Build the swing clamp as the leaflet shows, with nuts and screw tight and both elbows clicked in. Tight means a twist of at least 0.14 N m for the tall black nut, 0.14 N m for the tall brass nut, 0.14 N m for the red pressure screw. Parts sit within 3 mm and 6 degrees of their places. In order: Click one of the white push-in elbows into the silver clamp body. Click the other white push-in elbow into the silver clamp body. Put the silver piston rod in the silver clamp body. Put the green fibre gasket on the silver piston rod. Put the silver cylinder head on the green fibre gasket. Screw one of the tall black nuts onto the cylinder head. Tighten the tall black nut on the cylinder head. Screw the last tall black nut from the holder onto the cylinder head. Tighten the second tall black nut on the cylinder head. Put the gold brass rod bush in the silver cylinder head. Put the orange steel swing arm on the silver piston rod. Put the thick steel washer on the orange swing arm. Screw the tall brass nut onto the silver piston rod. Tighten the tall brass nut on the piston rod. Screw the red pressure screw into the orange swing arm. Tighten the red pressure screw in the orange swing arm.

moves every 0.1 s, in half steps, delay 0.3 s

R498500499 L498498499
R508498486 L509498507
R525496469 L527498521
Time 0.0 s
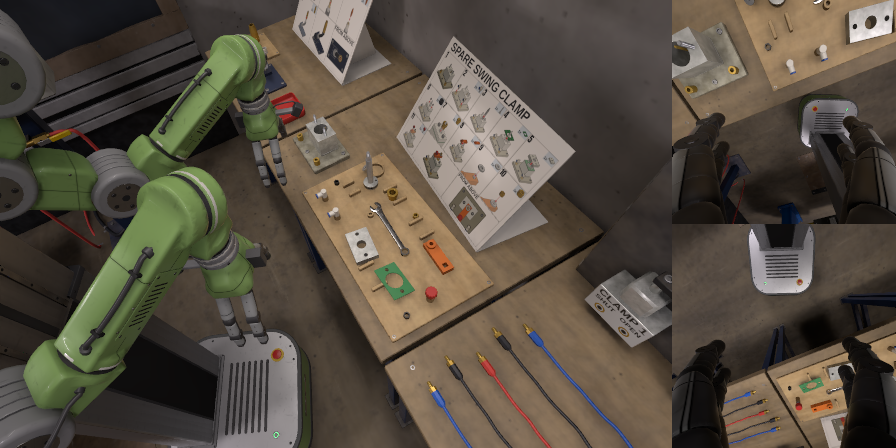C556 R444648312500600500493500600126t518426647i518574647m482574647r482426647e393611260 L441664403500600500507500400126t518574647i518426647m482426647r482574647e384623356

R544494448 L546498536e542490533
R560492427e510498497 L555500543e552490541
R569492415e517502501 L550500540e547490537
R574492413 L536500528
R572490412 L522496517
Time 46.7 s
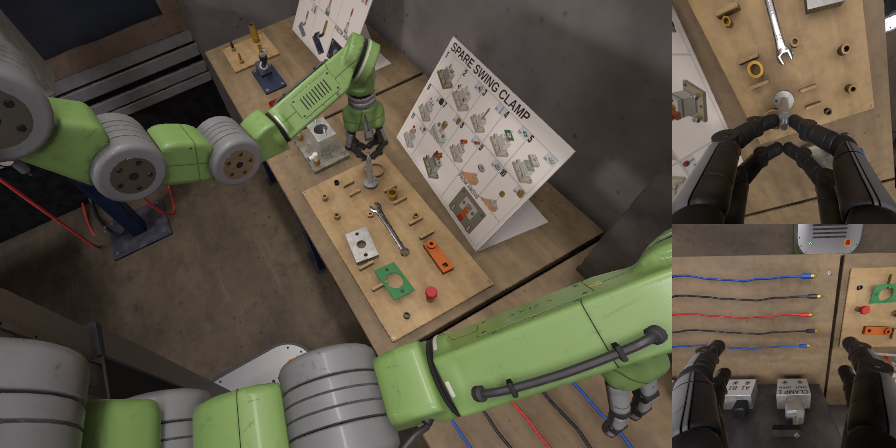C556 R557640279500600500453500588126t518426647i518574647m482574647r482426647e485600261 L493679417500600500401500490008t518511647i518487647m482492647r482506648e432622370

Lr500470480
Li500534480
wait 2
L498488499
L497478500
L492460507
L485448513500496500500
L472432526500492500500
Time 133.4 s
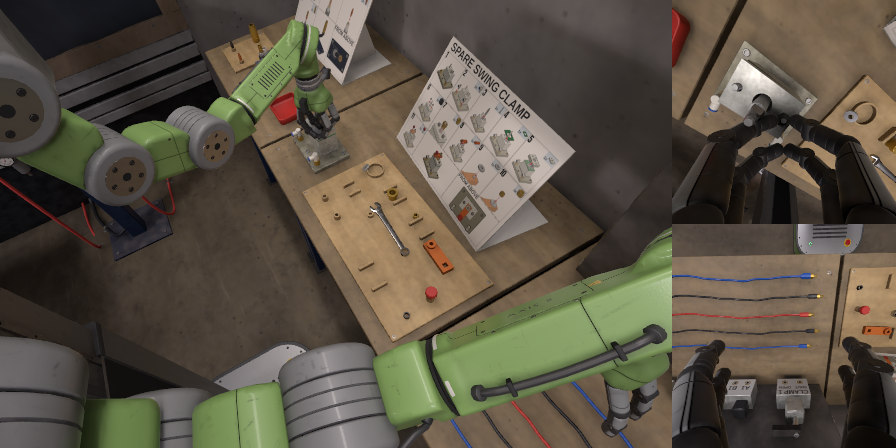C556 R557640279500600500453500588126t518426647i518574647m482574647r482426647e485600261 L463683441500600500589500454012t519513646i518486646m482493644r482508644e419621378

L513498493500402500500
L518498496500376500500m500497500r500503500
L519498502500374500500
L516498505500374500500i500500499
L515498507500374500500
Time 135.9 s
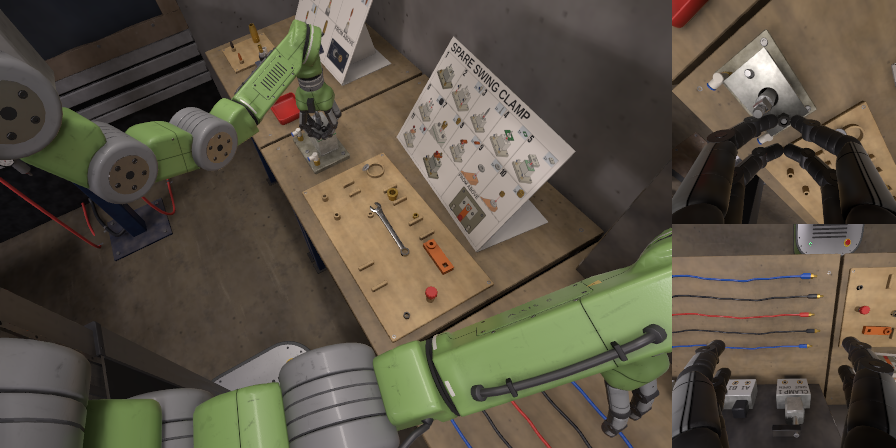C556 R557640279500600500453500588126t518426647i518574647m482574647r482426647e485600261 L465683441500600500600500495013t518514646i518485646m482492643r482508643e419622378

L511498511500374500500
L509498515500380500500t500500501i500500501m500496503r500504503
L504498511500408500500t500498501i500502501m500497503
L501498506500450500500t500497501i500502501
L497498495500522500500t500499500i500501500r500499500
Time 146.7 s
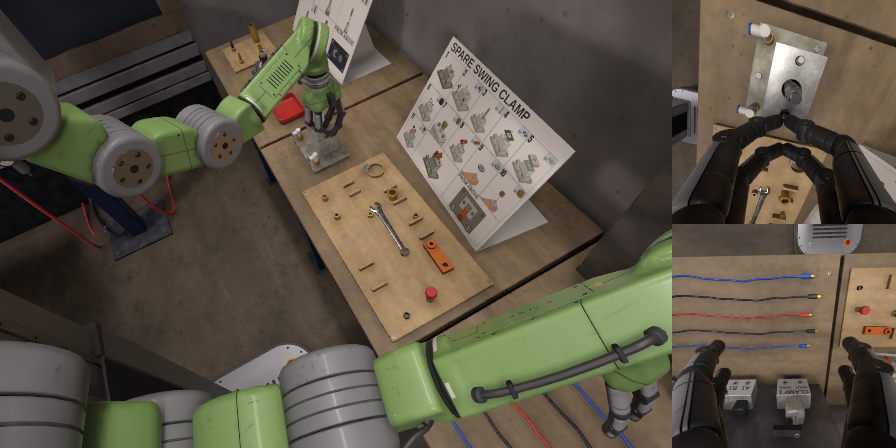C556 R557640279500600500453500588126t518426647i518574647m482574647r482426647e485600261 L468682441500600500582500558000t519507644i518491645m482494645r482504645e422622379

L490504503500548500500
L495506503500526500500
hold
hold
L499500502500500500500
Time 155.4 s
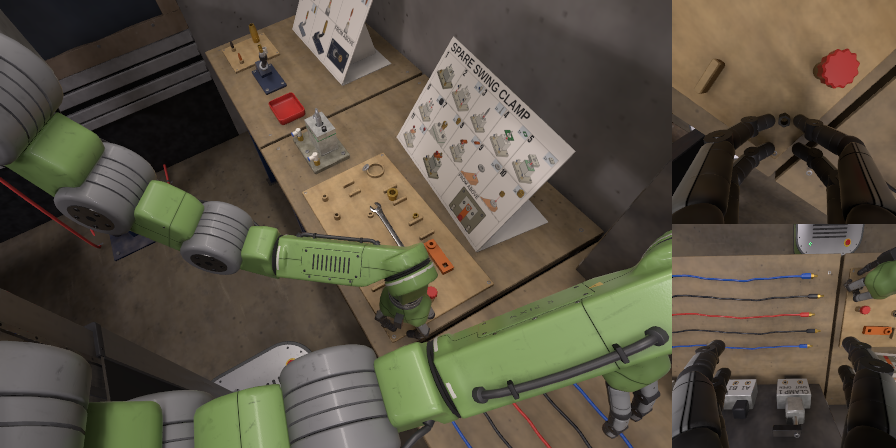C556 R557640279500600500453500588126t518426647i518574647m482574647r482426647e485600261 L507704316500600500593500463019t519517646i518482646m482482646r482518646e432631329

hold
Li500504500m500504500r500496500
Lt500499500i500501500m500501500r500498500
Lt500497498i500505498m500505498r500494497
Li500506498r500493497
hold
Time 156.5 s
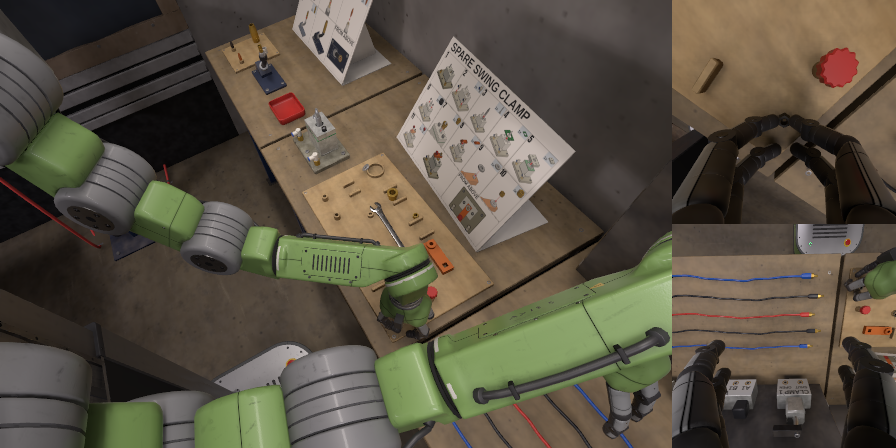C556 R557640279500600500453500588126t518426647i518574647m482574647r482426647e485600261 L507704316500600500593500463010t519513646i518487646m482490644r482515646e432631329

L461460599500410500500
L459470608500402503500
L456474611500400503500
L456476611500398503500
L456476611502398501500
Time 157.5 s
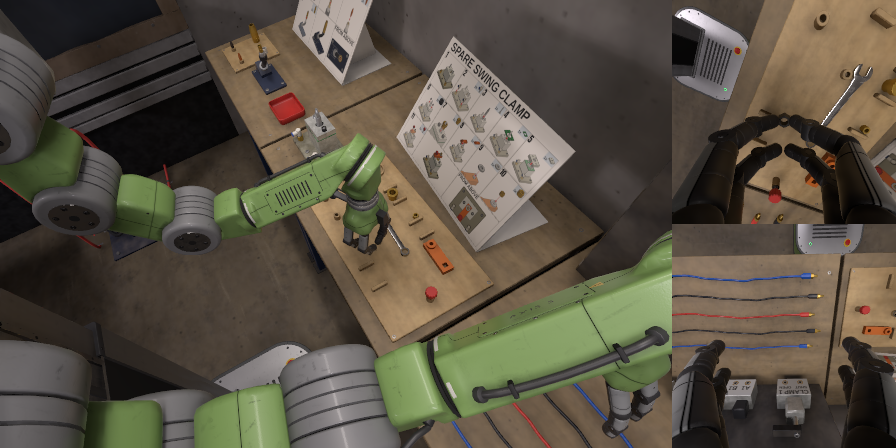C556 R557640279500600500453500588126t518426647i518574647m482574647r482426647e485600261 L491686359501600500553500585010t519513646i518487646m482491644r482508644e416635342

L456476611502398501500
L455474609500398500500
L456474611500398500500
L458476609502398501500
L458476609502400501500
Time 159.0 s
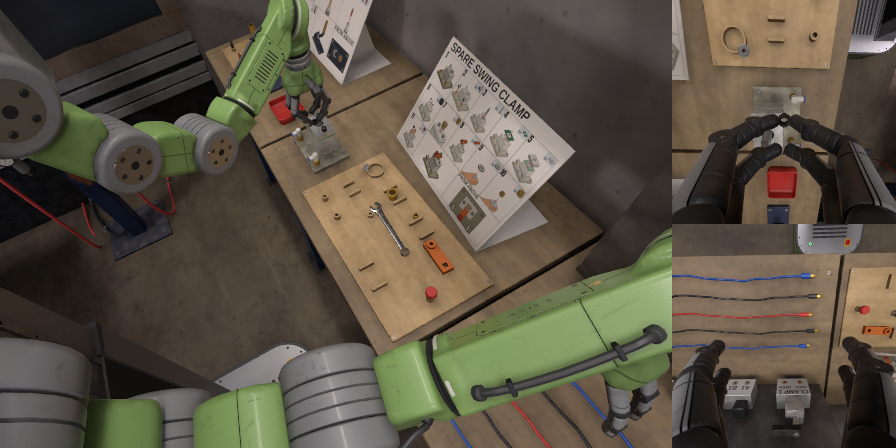C556 R557640279500600500453500588126t518426647i518574647m482574647r482426647e485600261 L458668443500600499416499446010t519513646i518487646m482491644r482508644e418626379

L482552539503460500500
L493560512503484500500
L499546502
L501528496
L502514494i500503499r500501500
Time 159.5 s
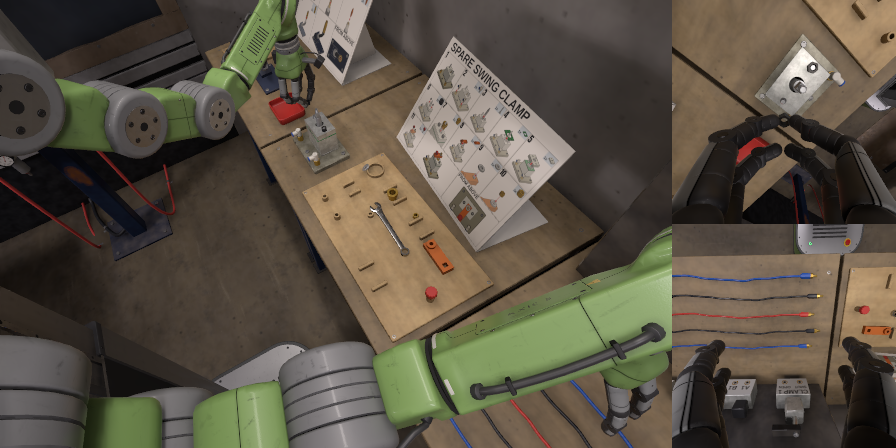C556 R557640279500600500453500588126t518426647i518574647m482574647r482426647e485600261 L451673462500600499462499408010t519513646i518487646m482491644r482508644e418618393

L501504496m500499501r500502501
hold
hold
hold
hold
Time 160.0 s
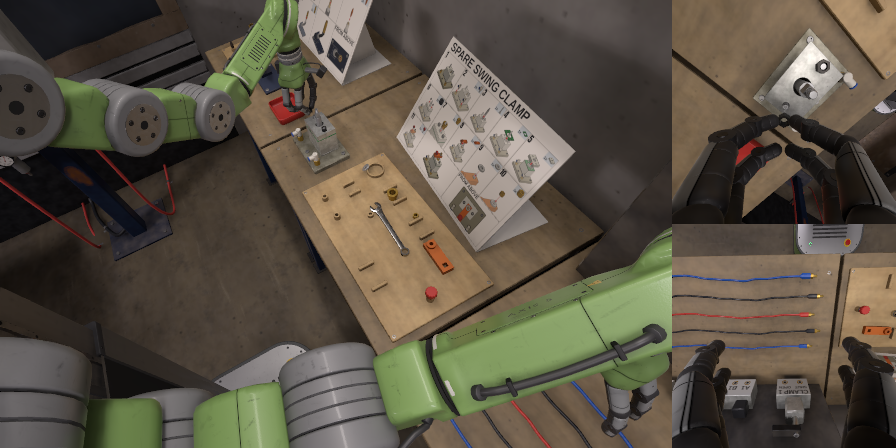C556 R557640279500600500453500588126t518426647i518574647m482574647r482426647e485600261 L451679462500600500462500408010t519513646i518487646m482490645r482509645e417619393

hold
hold
L499496494
L501496493
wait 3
L500498497
L504500495
L505502494
L506502492
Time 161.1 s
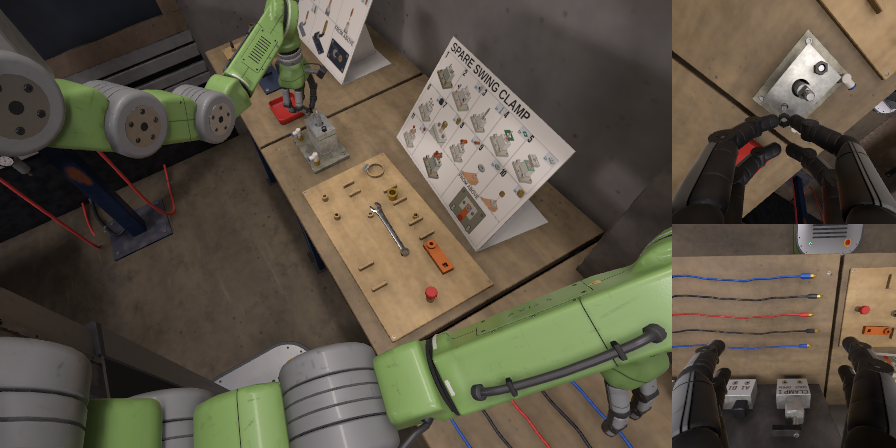C556 R557640279500600500453500588126t518426647i518574647m482574647r482426647e485600261 L451679462500600500462500408010t519513646i518487646m482490645r482510645e417619392

L506502492
L508502493
L504502495
L501506496
L500508497
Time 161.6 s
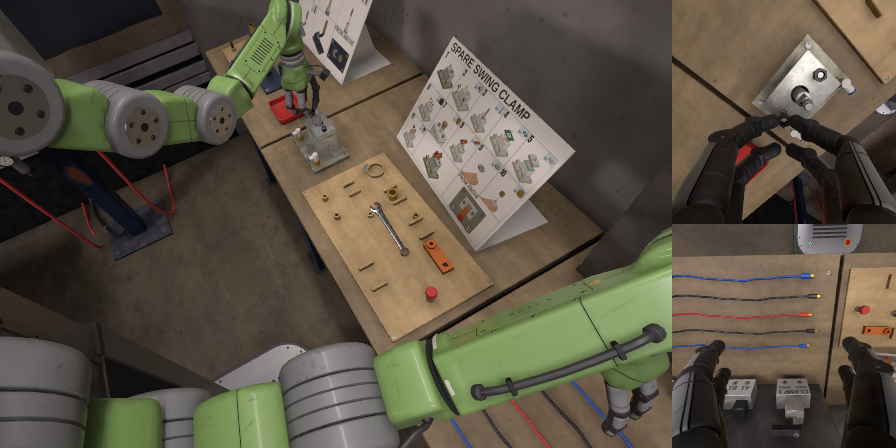C556 R557640279500600500453500588126t518426647i518574647m482574647r482426647e485600261 L453680461500600500462500408010t519513646i518487646m482490645r482510645e418619392

L500510497
L500506497
L498504496
hold
hold
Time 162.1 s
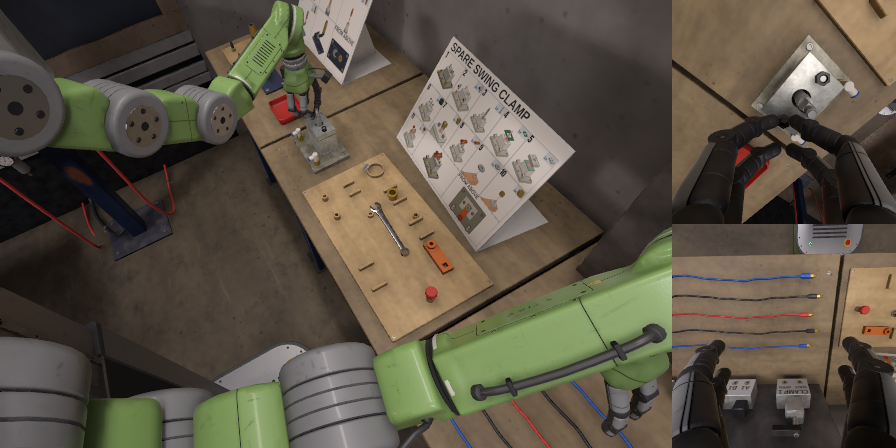C556 R557640279500600500453500588126t518426647i518574647m482574647r482426647e485600261 L454682461500600500462500408010t519512646i518486646m482490645r482510645e418619392

Lt500498500i500503499
Lt500499500i500501500
Lt500501500i500499500m500499500
Lt500502500i500499500m500498500r500502500
Li500499500
hold
L498496499500498500500
L498496496500490500500
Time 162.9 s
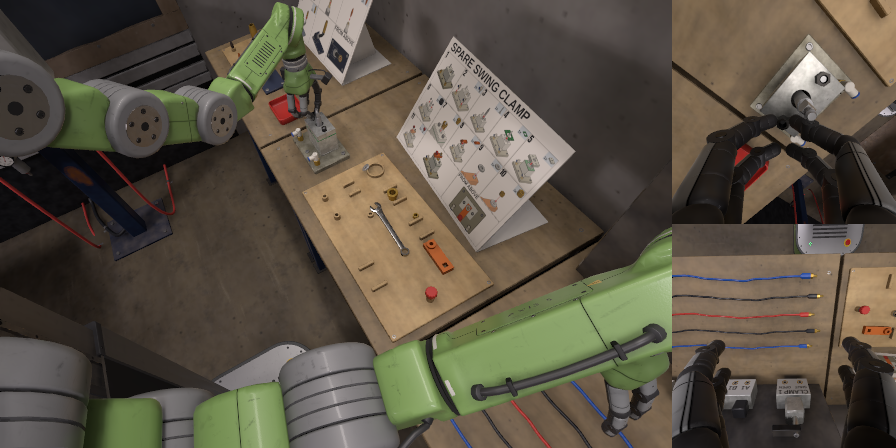C556 R557640279500600500453500588126t518426647i518574647m482574647r482426647e485600261 L454682460500600500462500408013t519513646i518484646m482489645r482511645e418620391

L497496495500484500500m500499500r500501500
L497498495500484500500t500501500m500497501r500503501
L498496496500484500500t500499501i500502500m500500501r500501502
L498498493500476500500t499500500r500501500
L499498494500478500500t500496499i500507498m500507498r500494498
L500498500500526500500t500492497i500512495m500512495r500489495
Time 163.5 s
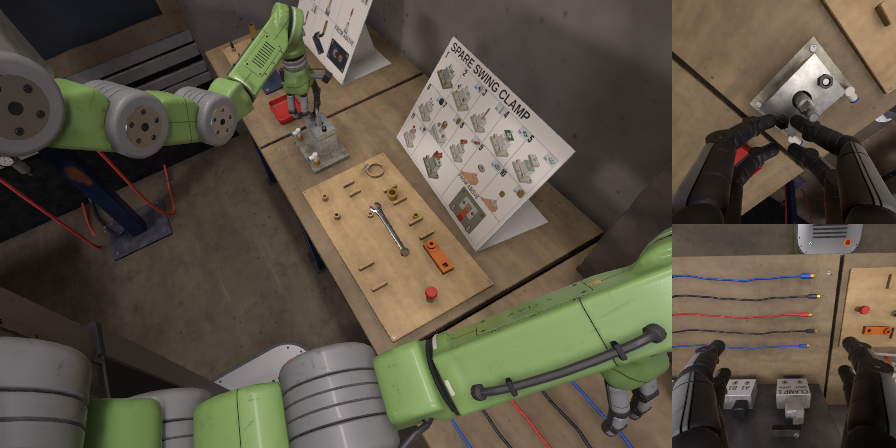C556 R557640279500600500453500588126t518426647i518574647m482574647r482426647e485600261 L454682460500600500471500404014t519514646i518484646m482486646r482513645e418620391

L504498508501586498500t500491496i500514494m500513494r500487495
L507496513501618498500t500492497i500515494
L511496511500626500500
L517496508500626500500m500507497
L518496504500626500500t500492497
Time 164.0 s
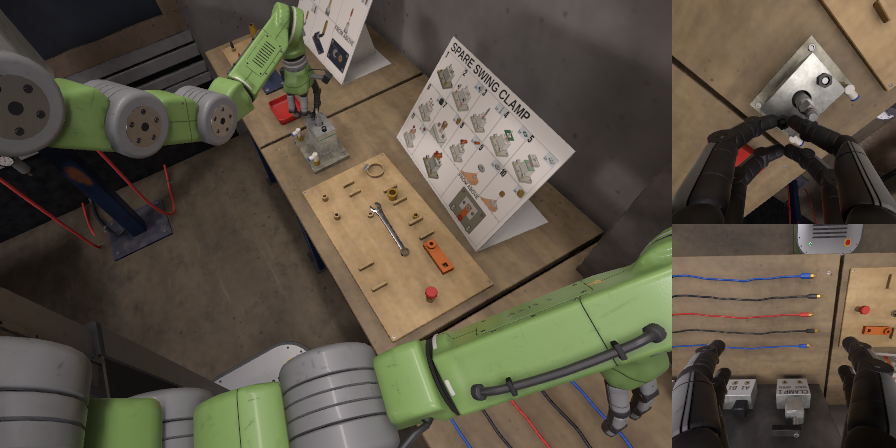C556 R557640279500600500453500588126t518426647i518574647m482574647r482426647e485600261 L454682461500600500456500410009t518511645i518486646m482494643r482507643e418619392

L518496499501626498500i500513495
L518496494501620498500t500493497i500510497m500506498r500494498
L513496493500592500500t500498499i500503499m500502499r500498499
L508496493500550500500t500500499i500499500m500499500r500501500
L497498498500478500500t500501500i500498500m500499500
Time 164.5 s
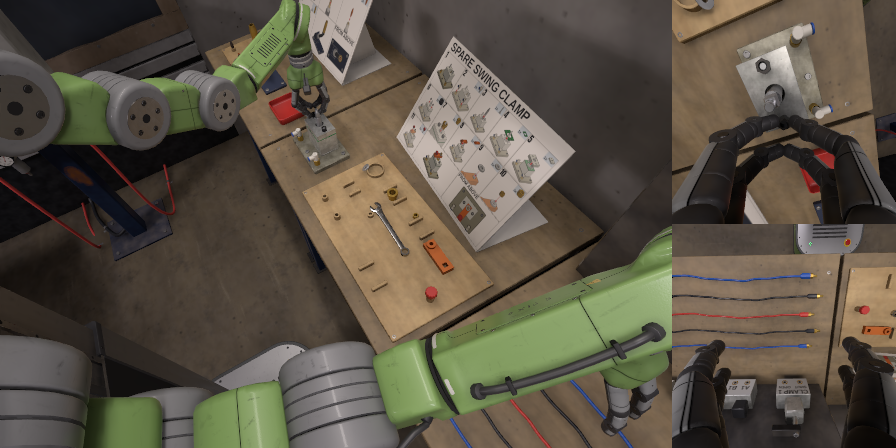C556 R557640279500600500453500588126t518426647i518574647m482574647r482426647e485600261 L458682463500600500400500499008t518512646i518488645m482494643r482506643e421614395

L486498499500414500500t500501500i500497500m500498500r500502500
L478498498500380500500i500498500
L478498496500374500500i500500499
L479498491500374500500i500501500
L483498486500374500500m500498500r500502500
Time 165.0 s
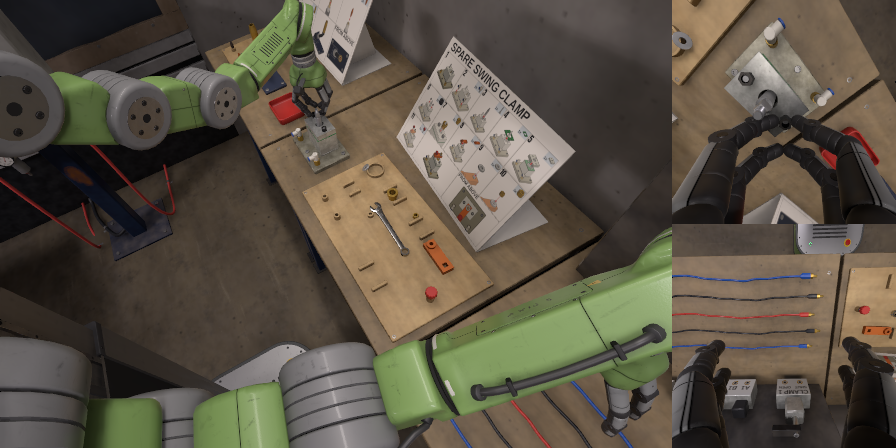C556 R557640279500600500453500588126t518426647i518574647m482574647r482426647e485600261 L459682463500600500401500515013t519515646i518486646m482493644r482508644e422613395

L485498483500374500500
L488496483500380500500t500498500i500498501m500497503r500503503
L491498485500410500500i500502500m500498502r500502502
L495498491500450500500t500495498i500508497m500504499r500496499
L500498500500522500500t500492496i500514494m500510495r500490495
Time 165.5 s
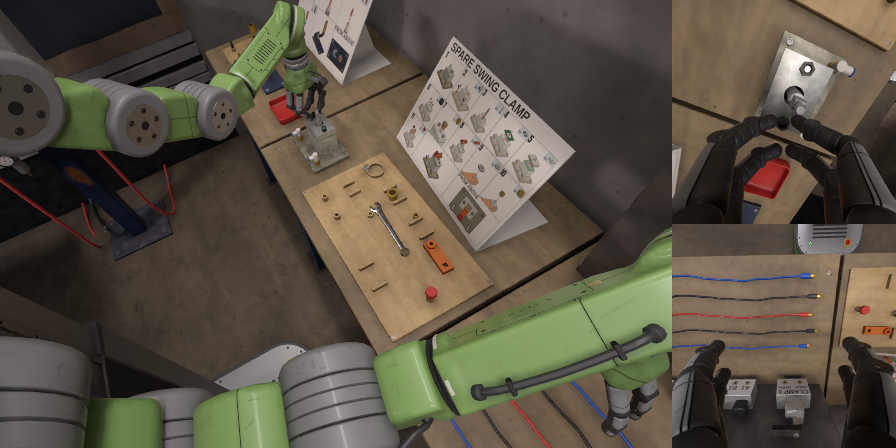C556 R557640279500600500453500588126t518426647i518574647m482574647r482426647e485600261 L454682461500600500452500412014t519515646i518485646m482490644r482510644e418619391

L505498509500586500500t500492496i500515494m500511495r500489495
L509498512500620500500t500492497i500516494m500509497r500492497
L511496511500626500500i500515495
L515496507502626501500
L518496504503626500500
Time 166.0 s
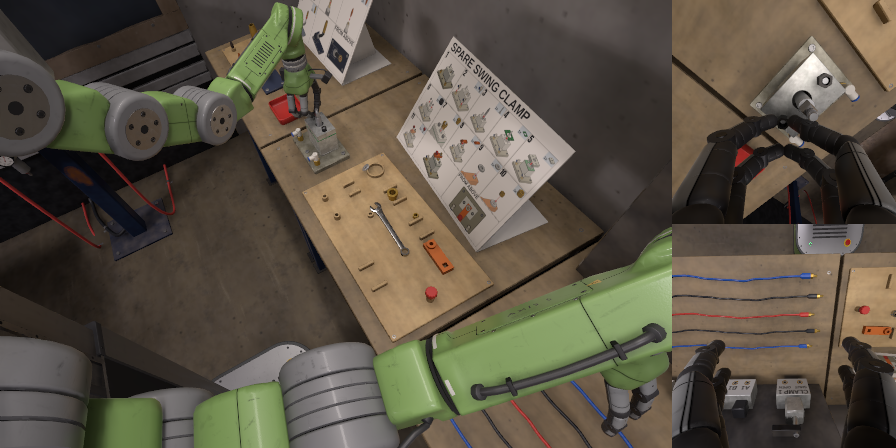C556 R557640279500600500453500588126t518426647i518574647m482574647r482426647e485600261 L454682461500600500456500410009t519511645i518486646m482494643r482507643e418619392

L518498499501626498500i500513494
L517498495500620500500t500493498i500510496m500505498r500495498
L512496494500592500500t500498499i500503499m500502499r500498499
L507496495500550500500t500500499i500499500m500499500r500501500
L497498498500478500500t500501499i500498500m500499500r500501500
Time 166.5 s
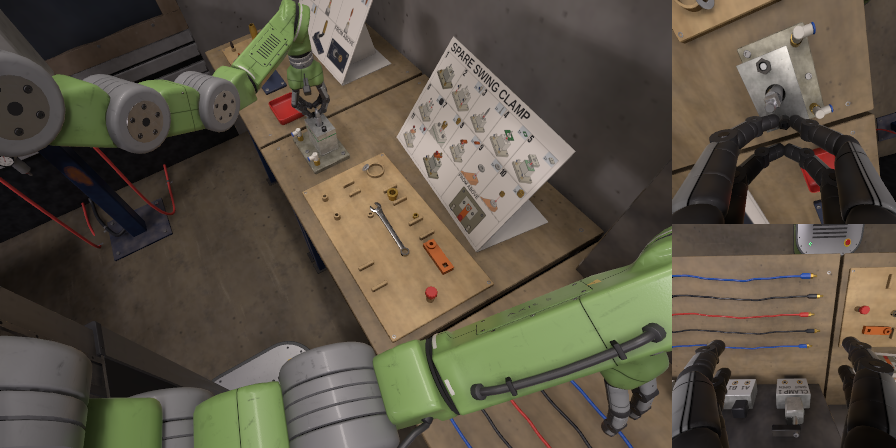C556 R557640279500600500453500588126t518426647i518574647m482574647r482426647e485600261 L458682463500600500401500510009t519512646i518487646m482495644r482507644e422613395

L486498499500416500500t500501500i500498500m500498500r500502500
L478498498500382500500i500498500
L478498496500374500500i500499500
L479498491500372500500
L483498486500374500500m500496501r500502501
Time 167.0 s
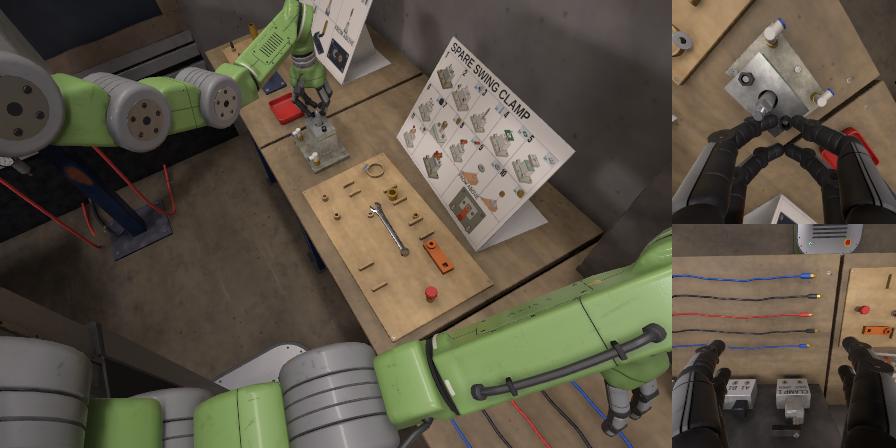C556 R557640279500600500453500588126t518426647i518574647m482574647r482426647e485600261 L459682463500600500401500515013t519515646i518486646m482493644r482509644e422613395

L485498483500374500500m500495501r500503501
L489498481500380500500t500498500i500499500m500497502r500503502
L494498485500408500500t500499500i500502499m500500501
L497498490500450500500t500496499i500508498m500506499r500495499
L499498502500522500500t500493497i500514495m500512495r500489496
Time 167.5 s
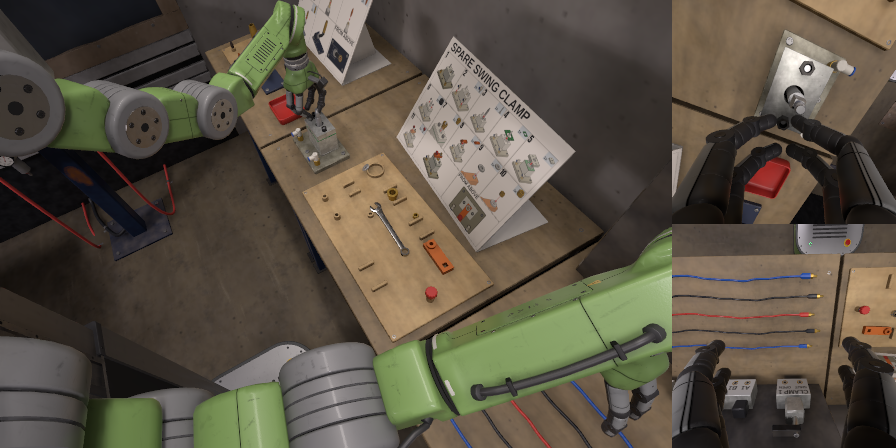C556 R557640279500600500453500588126t518426647i518574647m482574647r482426647e485600261 L454682461500600500443500418015t519515646i518484646m482490645r482511644e419618392

L503498510500586500500m500510496
L507496513500620500500t500496498i500510496m500504498r500495498
L511496511500626500500t500495498i500510496m500505498r500495498
L515496507501626498500t500493497i500512495m500506497r500493497
L518496504501626498500m500507497
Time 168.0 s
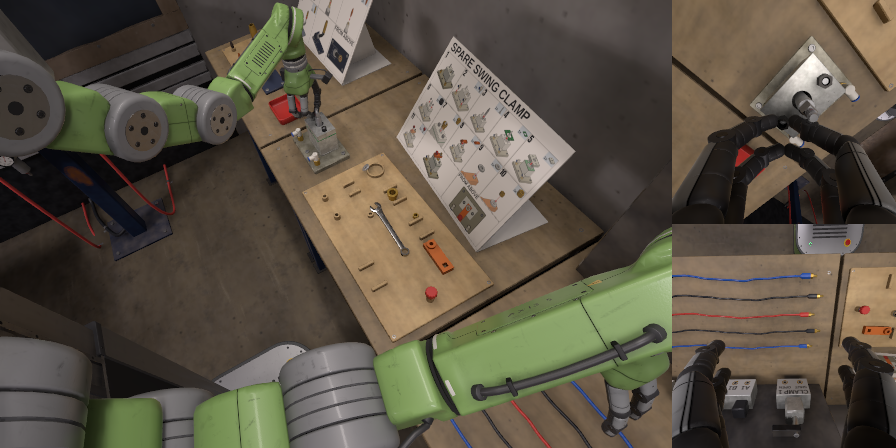C556 R557640279500600500453500588126t518426647i518574647m482574647r482426647e485600261 L454683461500600500456500410009t519512645i518487646m482495644r482507644e418619392

L518496499500626500500t500491497i500513495m500508496r500492496
L518496496502620501500t500493498i500509497m500506498r500494498
L512496494501592498500t500497499i500503499m500502499r500498499e508498499
L507496495501550498500t500500499i500499500m500499500r500501500e503502500
L497498498500478500500t500501499i500498500m500499500r500501500e499502502
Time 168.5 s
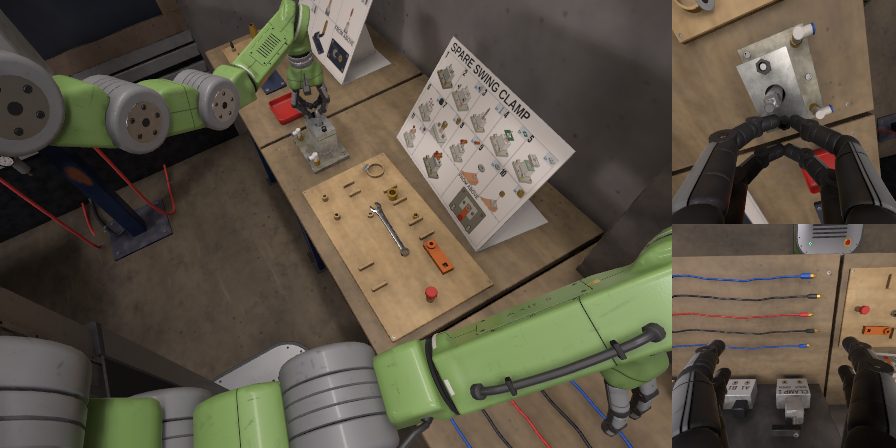C556 R557640279500600500453500588126t518426647i518574647m482574647r482426647e485600261 L458683463500600499400500500008t519512646i518488645m482495644r482507644e421613395

L487498500500414500500i500498500m500498500r500502500
L480498500500380500500
L478498496500374500500t500499500i500499500
L480498490500374500500t500499500i500501500
L481498485500374500500i500501500
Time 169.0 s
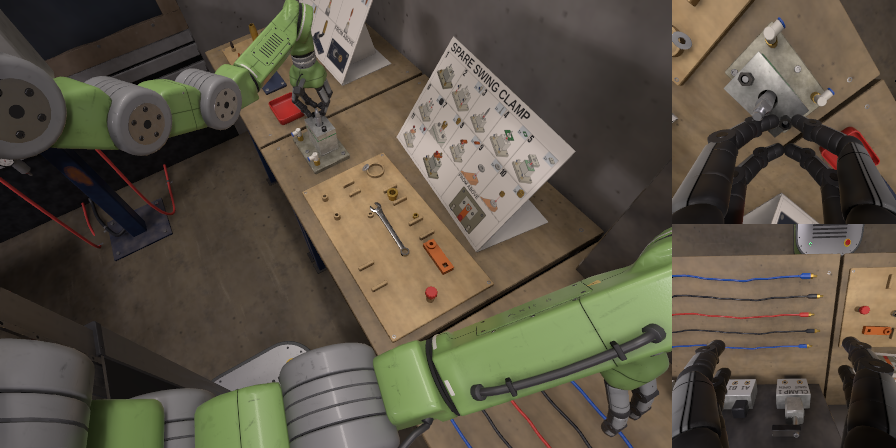C556 R557640279500600500453500588126t518426647i518574647m482574647r482426647e485601261 L459682463500600500401500515013t519515646i518486646m482493644r482508644e422614395

L484498482500374500500t500499500
L488498483500380500500t499499501i500498501m500496503r500502503
L491498485500408500500t499500501i500502500m500498502r500502502
L495498491500450500500t500497499i500508497m500503499r500496499
L500498500500522500500t500493497i500514495m500510495r500490495
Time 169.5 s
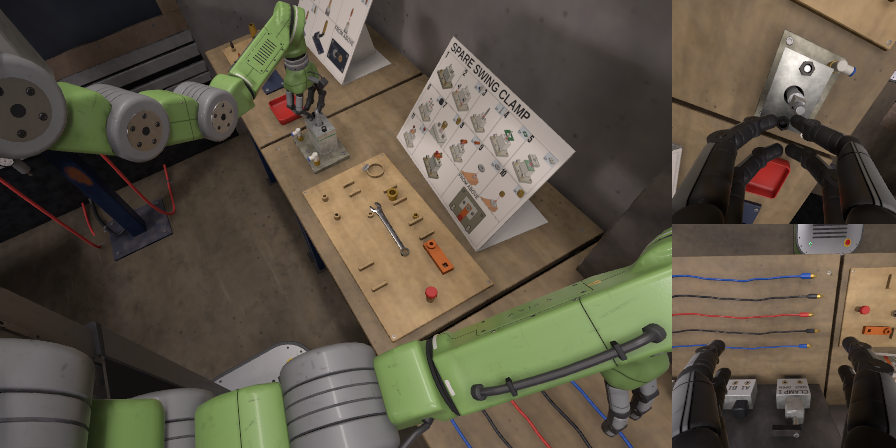C556 R557640279500600500453500588126t518426647i518574647m482574647r482426647e485600261 L454682461500600500443500418013t519514646i518485646m482492644r482509644e419619392

L505498509500586500500t500492496i500515494m500512494r500489494
L509498512500620500500t500492497i500516494m500510496r500490496
L511496511500626500500
L515496507500626500500
L518496504500628500500
